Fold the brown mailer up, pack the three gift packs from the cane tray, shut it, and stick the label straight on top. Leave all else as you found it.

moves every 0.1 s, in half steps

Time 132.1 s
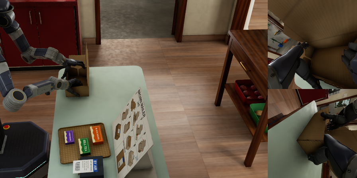C537 R421824660562578509490497599024t515530623i521569625m504567625r488564622l472565609e360763563 L409814697506600506424508435096t515537606i521371607m505369607r487369604l469375583e332797725

R501506487t502517495i500486496m500493498l501499500
R502504489i500486496r500495498 Lt499499500m498508505
R502502486t502516495i500485496m500492498
R502500486t502517494i500484496r501495498
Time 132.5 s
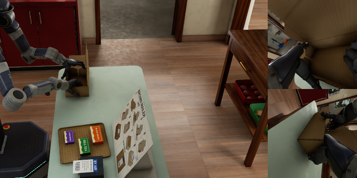C537 R421824658562578509490497599021t515531623i521569625m504566625r487563622l473564609e360761563 L409814697507600506424509435096t514536606i521371607m504371608r487369604l469375583e332797725

R502498489t502518494 Lt501499500
R501494492t502520493 Lm498506504
R501492494t502521493i499484496m501492498r500496499l500498500
R501492494t502522492i499484496m501491498r500496499 Lm498505504
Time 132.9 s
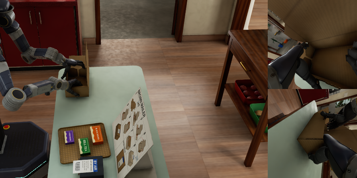C537 R421823657561579508490498599015t516534623i521565625m504564625r488562621l473563609e360760562 L409814697507600506424509435096t514537605i521371607m504371608r487369604l469375583e332797725

R500492497t502523491i499483495m500491497r500495499l500497500 Lt502499501
R500492497t502524490i499483494m500490497l500497500
Rt502526489i499484494r500495498
R499494498t502527488i499484494m501491497r500495498l500498500 Lm498505504
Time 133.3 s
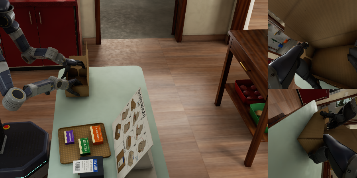C537 R421822657561579507491499600009t516536623i521560624m504560624r488560621l473560609e360760562 L409814697507600506424509435096t515537606i521371607m504370609r487369604l469375583e332797725

hold
Rt503527488i499486495m500491497l500498500 Lm499504503
Rt502527488r501496499l500498500
Ri500487496m500492497l500497499
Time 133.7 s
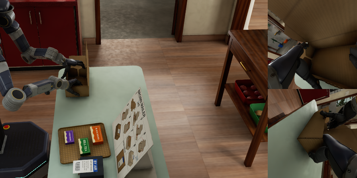C537 R421822656561579506491499600004t516537623i520556624m504557624r488558620l473558610e360760562 L409814697507600506424509435096t515537606i521371607m504370609r487369604l469375583e332797725

Rt502528487m500492497 Lt501500500
Ri500487496r500496499
Ri499488495
R498494501
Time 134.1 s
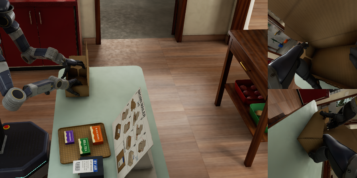C537 R421822657561579507491499600004t516537623i521555624m503557625r488557621l472558609e360760562 L409814697507600506424509435096t515537605i521371607m504370609r487369604l469375583e332797725

R498492501 Lm499504502
R498490501
R498490501
R498490501 Lm499504503
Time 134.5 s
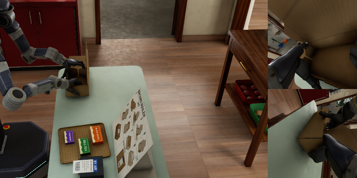C537 R421821657561579506491499600004t516537623i520555624m503557625r488557621l472558609e360759562 L409814697506600506424509435096t515537605i521371607m504370608r487369604l469375583e332797725

hold
R500492500
Lm500504503
R498494501
hold
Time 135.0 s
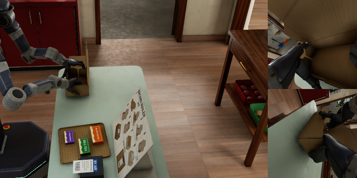C537 R421821657561579506491499600004t516537623i520555624m503557625r488558621l472558609e360759562 L409814697506600505424508435096t515537605i521371607m504369608r487369604l469375583e332797725

hold
R498504501
R498516501 Lt502499500
R498520501
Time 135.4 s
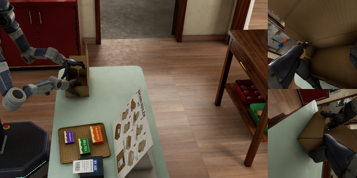C537 R421823656561579507491498600004t516537623i520556624m503556625r488557621l472557609e360760562 L409814696507600506424509435096t516537605i521371607m505370608r487369604l469375583e332797725

R500518503
R500518503 Lt501500500m499504504
R500520503 Lm498504504
R500522503t504529486i500486494r500498499
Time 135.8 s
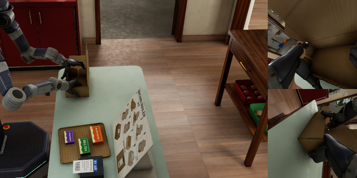C537 R421824656561579508491498600004t515537623i520555624m503556624r488557621l472557609e360760562 L408814696507600506424509435096t516536606i521371607m505369608r487369604l469375583e332797725

R500526503 Lt500501499
Lt499501499
Lt499501500m497505503
Lt499500501
hold
Rt504528487i498488495l501499500
R500522503t503522491i498491496m501495498r500499500 L499500506m497505502
